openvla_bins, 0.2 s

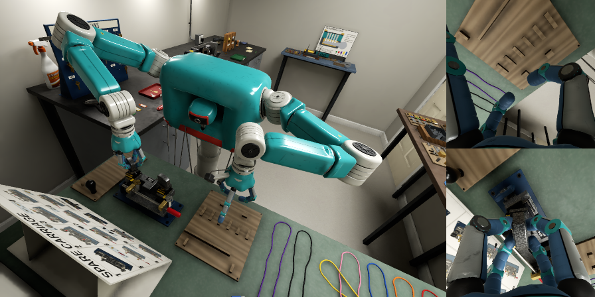R -308 47 674, -13 76 64, 97 23 -7, 26, tips 0 -19 122, 15 0 123, 0 21 122, -14 0 123. L 33 145 605, -14 76 64, -89 -37 25, 27, tips 0 20 111, 95 0 110, 0 -20 111, -96 0 109. Base. Camera 661, 14 -76 -64

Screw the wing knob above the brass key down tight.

128 128 128 127 131 131 23 128 128 128 128 128 128 128 128 128 128 128 128 128 128 128 128 128 128 54 128 128 128 128 128 128 128 128 128 128 128 128 128 128 128
